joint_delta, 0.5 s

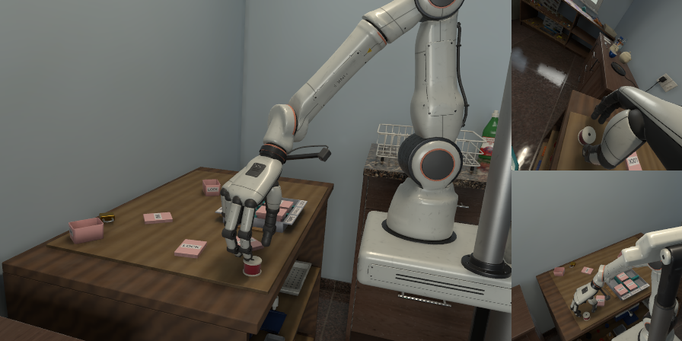R joints -14 0 140 52 40 -119, 408 213 77, 0 0 -100, 33 94 0, 60, tips 21 25 177, 34 106 178, 9 107 178, -14 57 94, -30 56 85. Torso joints 502. Base. Camera 153 1012 459, 30 -92 -25, -95 -32 4

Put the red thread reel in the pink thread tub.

R499548502574475427491t500506500i499496499m500496499r500500500l500500500 B500500500
